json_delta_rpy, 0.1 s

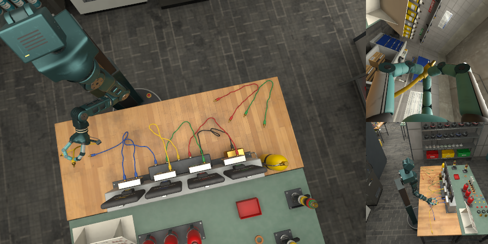R 264 -355 419, 65 -75 9, -12 1 99, 14, tips 0 -17 136, 9 5 134, -15 9 136. Base. Camera 571 113 1482, -11 9 -99, 62 78 0

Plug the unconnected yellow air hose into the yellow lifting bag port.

{"arm": {"position": {"x": 19.2, "y": 16.9, "z": -10.1}, "rotation": {"roll": 3.0, "pitch": -1.8, "yaw": 1.7}, "grip": 0.00}}
